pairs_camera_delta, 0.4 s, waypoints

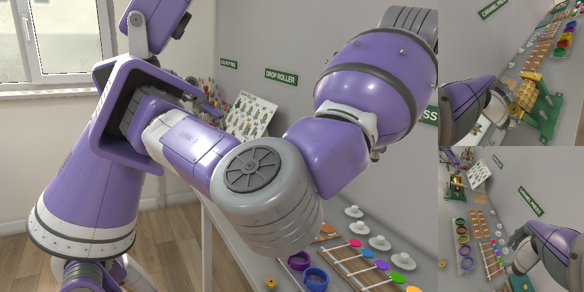R 284 6 559, 0 94 35, 50 -30 81, 37, tips 15 21 124, 23 73 125, 6 73 125, -10 40 66. L -24 -49 1292, -2 94 35, -98 -9 20, 34, tips 15 -22 125, 24 -71 125, 6 -71 126, -10 -40 66. Base. Camera 592, 1 -94 -35

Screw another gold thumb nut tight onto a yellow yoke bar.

R: position x=+0 y=+0 z=+0 grip=+1 thumb thumb_x=+0 thumb_y=+0 thumb_z=+0 index index_x=+0 index_y=-1 index_z=+0 middle middle_x=+0 middle_y=+1 middle_z=+0 ring ring_x=+0 ring_y=+0 ring_z=+0 | L: position x=+1 y=+0 z=-1 rotation rx=+0.6 ry=-38.2 rz=-14.0 grip=-1 thumb thumb_x=+0 thumb_y=+0 thumb_z=+0 ring ring_x=+0 ring_y=+0 ring_z=+0 | base forward=+0 left=+0 turn_left=+0.0
